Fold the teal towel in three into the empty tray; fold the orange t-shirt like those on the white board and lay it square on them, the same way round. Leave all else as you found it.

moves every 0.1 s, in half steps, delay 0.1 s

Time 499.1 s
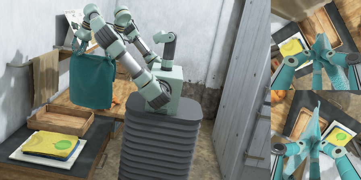C521 R476584589480598503485500401003t500481645i505500647m495499647e495547653 L430584596468595505515500599007t500519645i507498647m492499646e477547531

hold
hold
hold
hold
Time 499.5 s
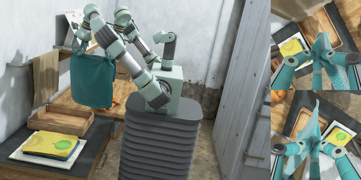C521 R476584589480598503485500401003t500481645i505499647m495499647e495547653 L430584596468595505515500599007t500519645i507498647m492499646e477547531

hold
hold
hold
hold
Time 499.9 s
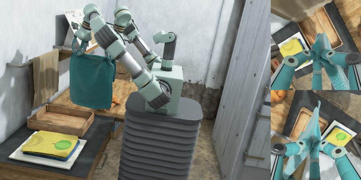C521 R476584589480598503485500401003t500481645i505500647m495499647e495547653 L430584596468595505515500599007t500519645i507498647m492499646e477547531

hold
hold
hold
hold
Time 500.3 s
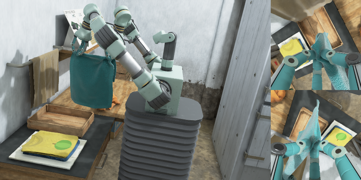C521 R476584589480598503485500401003t500481645i505499647m495499647e495547653 L430584596468595505515500599007t500519645i507498647m492499646e477547531

hold
hold
hold
hold
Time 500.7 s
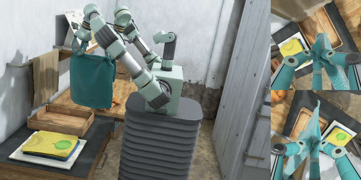C521 R476584589480598503485500401003t500481645i505499647m495499647e495547653 L430584596468595505515500599007t500519645i507498647m492499646e477547531

hold
hold
hold
hold
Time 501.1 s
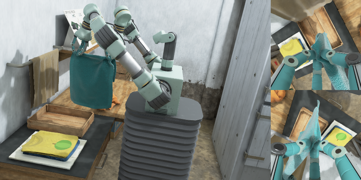C521 R476584589480598503485500401003t500481645i505499647m495499647e495547653 L430584596468595505515500599007t500519645i507498647m492499646e477547531

hold
hold
R499498501 L500498500
R496498504 L494498503
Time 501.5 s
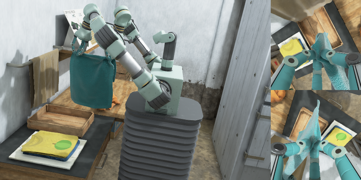C521 R476584589480598503485500401003t500481645i505499647m495499647e495547653 L430584596468595505515500599007t500519645i507498647m492499646e477547531

R488498505 L488498505500500503500
R483500508500500503500 L483500508
R477500510 L478500509501500504500
R475502512 L474502510501500504500
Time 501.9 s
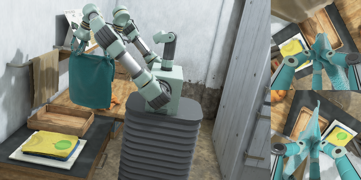C521 R474584590480598503485500401003t500481645i505499647m495499647e494548654 L427584597467594505515500599007t500519645i507498647m492499646e476548533

R471504513500500503500 L470504511501500504500
R467506514501500504500 L467506514500500506500
R463508515 L463508515500500506500
R461510517501500504500 L464510517501500507500
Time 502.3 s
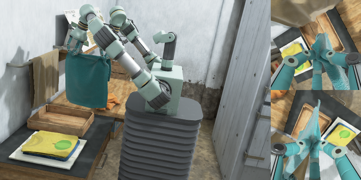C521 R468585592478598503485500401003t500481645i505499647m495499647e494549655 L422585599465594505515500599007t500519645i507498647m492499646e475549536

R462512518 L461512517501500507500
R462514518501500504500 L461516517501500507500
R462516518501500504500 L461516517501500507500
R462518518501498504500 L462518518501500507500
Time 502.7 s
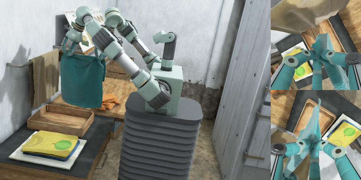C521 R460588596476597504485500401003t500481645i505499647m495499647e492551658 L413588602461592506515500599007t500519645i507498647m492499646e472553542

R462518518 L464520517501498507500
R465520518501500504500 L465520518501500507500
R468520518 L468522516501500507500
R470522517501500504500 L470522517
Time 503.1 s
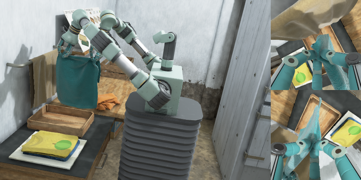C521 R453592599474597504486500401003t500481645i505499647m495499647e490555660 L406592606458590506514500599007t500519645i507499647m492499646e470557547

R471524516 L474524516501500504500
R474526516500500503500 L474526516501500504500
R475528514500500503500 L477528513501500504500
R480528513 L480530513501500504500
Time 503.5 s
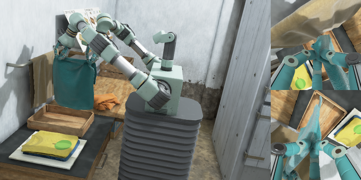C521 R447597602473596504486500401003t500481645i505499646m495499647e488558663 L400597609455589506514500599007t500519645i507499647m492499646e468562551

R483528511500500503500 L483526511501500504500
R487526509500500503500 L487526509501500504500
R490522509 L488522508
R491518508 L493518507500500503500
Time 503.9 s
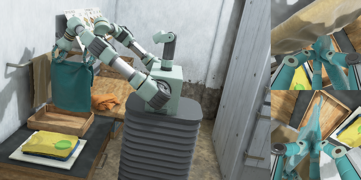C521 R443602605471596504486500401003t500481645i505499646m495499647e486562665 L397602611454588507514500599007t500519645i507499647m492499646e466565552

R494514505501500501500 L494514505500500503500
R496508504 L497510503
R500504500
R501500499
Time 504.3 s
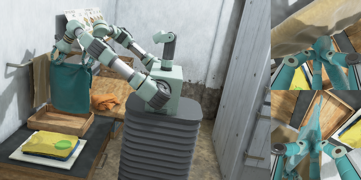C521 R441605606471596504486500401003t500481645i505499646m495499647e486564666 L395605612453588507514500599007t500519645i507499647m492499646e465567553

hold
hold
hold
hold
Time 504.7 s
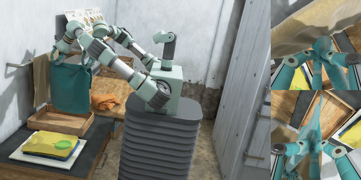C521 R441605606471596505486500401003t500481645i505499646m495499647e486564666 L395605612453588507514500599007t500519645i507499647m492499646e465567553

hold
L504498496
hold
hold
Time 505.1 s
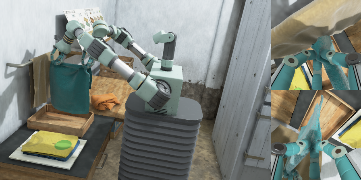C521 R441605606471596504486500401003t500481645i505499646m495499647e486564666 L395606612453588507514500599007t500519645i507499647m492499646e465567553

hold
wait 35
R504500502 L504502499
R506506503 L504506502
R505510506 L506510503
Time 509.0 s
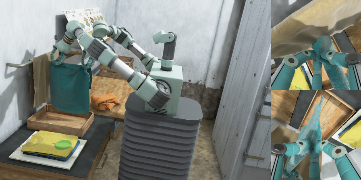C521 R442606606471596505486500401003t500481645i505499646m495499647e486564667 L395606612453588507514500599007t500519645i507499647m492499646e465567553

R504512504 L507512505
R506512503 L507514505
R506514503 L507516505
R507516502 L507516502
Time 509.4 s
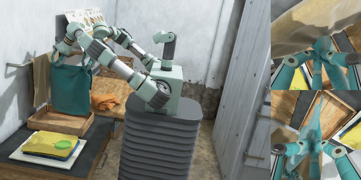C521 R442608607471596504486500401003t500481645i505499646m495499647e485565668 L396608613452588507514500599007t500519645i507499647m492499646e465568553

R506518503 L507518502
R507520502 L506518500
R507520502 L506520500
R506522500 L506522497
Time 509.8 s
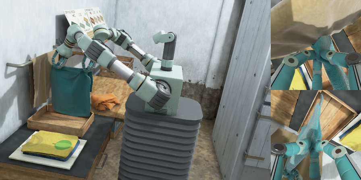C521 R443612608471596504486500401003t500481645i505499646m495499647e484568670 L396612614452588507514500599007t500519645i507499647m492499646e464570552

R504522499 L506524497
R503524494 L503524494
R503526492 L503524492
R503526486 L503526486
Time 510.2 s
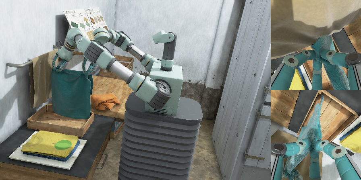C521 R443616608471596504486500401003t500481645i505499646m495499647e483570670 L397616614452588507514500599007t500519645i507499647m492499646e463571550

R504526483 L504526483
R504528480 L504528480
R502528479 L502528479
R500530476 L502530476
